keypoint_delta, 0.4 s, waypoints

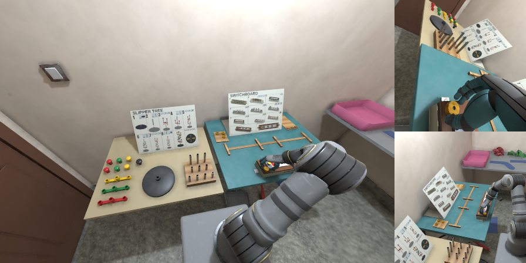R 371 625 371, 0 100 -1, -83 1 55, 28, tips 13 19 104, 20 60 105, 6 60 105. Base. Head -10 44. Camera 695, 0 69 72, 100 0 0

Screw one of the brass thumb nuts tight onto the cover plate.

R500505500499500519503500480t500505500i500496500m500495500 B500500500
